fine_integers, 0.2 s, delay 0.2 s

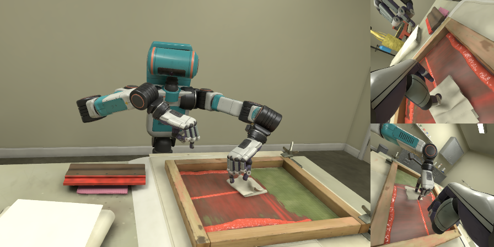R 689 -50 136, 18 30 -94, 49 80 35, 0, tips 21 45 80, 18 50 119, 6 37 87, -9 31 78, -20 32 71. L 744 112 43, 20 8 -98, -19 98 4, 18, tips 15 -22 122, 15 -73 123, 6 -36 87, -8 -32 78, -19 -32 71. Camera 1465 -302 504, -90 26 -34, 24 96 10
68903,-4979,13633,8218,28887,5277,0,2136,4493,7981,1774,4950,11918,599,3660,8721,-864,3134,7842,-1976,3238,7110,74370,11183,4260,-2728,29189,833,1827,1489,-2155,12221,1474,-7317,12284,621,-3646,8697,-841,-3172,7795,-1854,-3217,7061

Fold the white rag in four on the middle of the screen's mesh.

68843,-4933,13625,8187,28900,5275,0,2132,4535,8008,1729,4941,11909,643,3630,8735,-860,3129,7827,-1974,3244,7109,74198,11281,2979,-2758,29185,825,1571,1535,-2251,12171,1504,-7166,12290,662,-3679,8654,-842,-3072,7745,-1838,-3230,7070
